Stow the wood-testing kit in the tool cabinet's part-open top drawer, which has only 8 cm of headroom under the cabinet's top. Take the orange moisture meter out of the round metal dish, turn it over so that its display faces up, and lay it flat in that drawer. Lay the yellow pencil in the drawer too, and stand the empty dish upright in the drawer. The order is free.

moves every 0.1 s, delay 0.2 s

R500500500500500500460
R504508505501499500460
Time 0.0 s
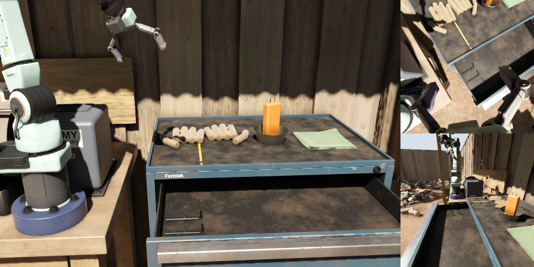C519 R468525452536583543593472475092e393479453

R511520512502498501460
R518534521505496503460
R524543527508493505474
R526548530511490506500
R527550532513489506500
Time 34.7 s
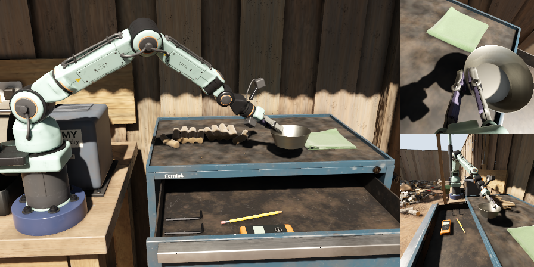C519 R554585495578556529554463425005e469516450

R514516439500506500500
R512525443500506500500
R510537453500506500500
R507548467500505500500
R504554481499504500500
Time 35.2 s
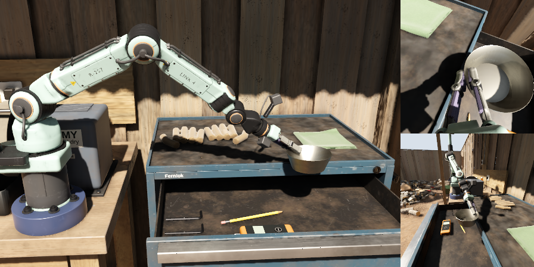C519 R560592469580556522547464420005e472522439

R502553491
R500542497500502500500
R500524500
hold
hold
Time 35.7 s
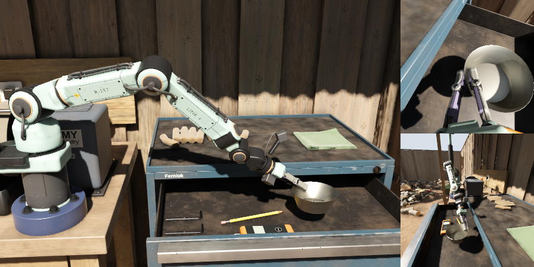C519 R562613462581556518543463418005e476537438

hold
R500507500
R500514500
R500520500
R499520500
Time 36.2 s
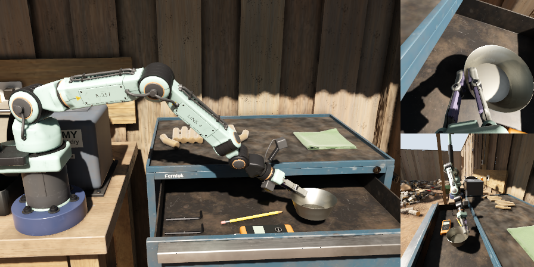C519 R562616462581556518543464418005e477539438

R500514500
hold
hold
hold
R499501500500500500540
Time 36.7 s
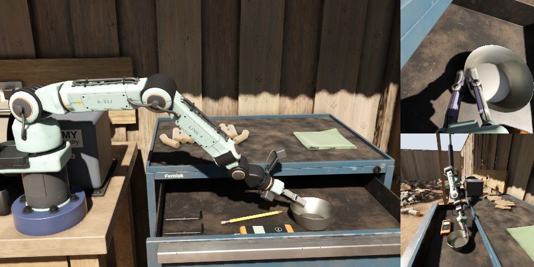C519 R562621462581556518543463418005e477544438

R499501500500500500540
R500501500500500500540
R500501500500500500540
R500499500500500500540
R500499500500500500540
R500499500500500500540
hold
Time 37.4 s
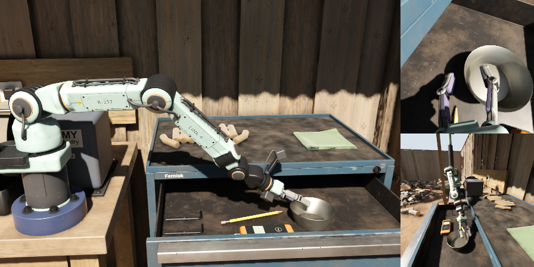C519 R562622462581556518543463418060e477544438

hold
hold
R499498500
R494486499
R488470497
R482455496
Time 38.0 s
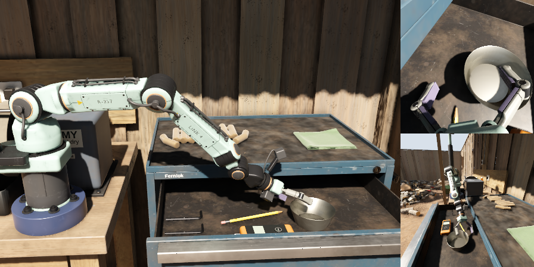C519 R562621462581556518543463418092e477542438

R477447495
R473444494
R471445494
R472449495
R476457495
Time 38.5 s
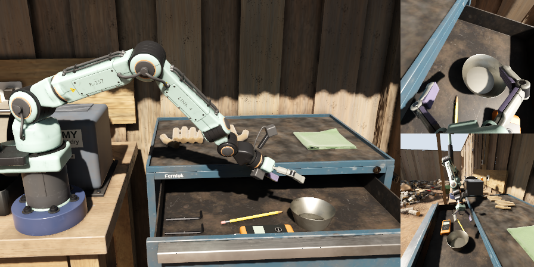C519 R553601460581556518543463418092e469519434

R484472497
hold
R498496499
hold
hold
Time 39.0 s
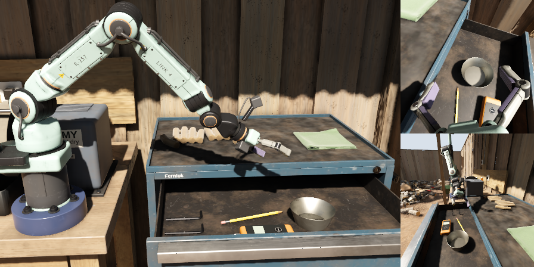C519 R545587459581556518543463418092e462508433

hold
hold
hold
hold
hold
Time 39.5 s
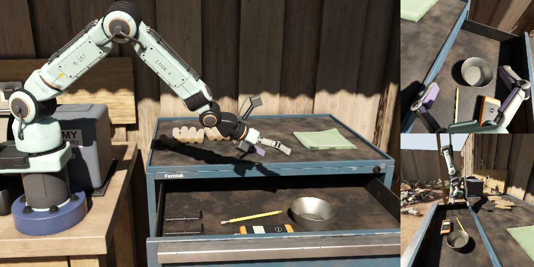C519 R545587458581556518543463418092e462508433

hold
hold
hold
hold
hold
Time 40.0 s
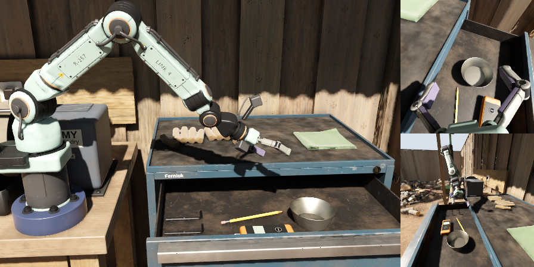C519 R545587458581556518543463418092e462508433

done
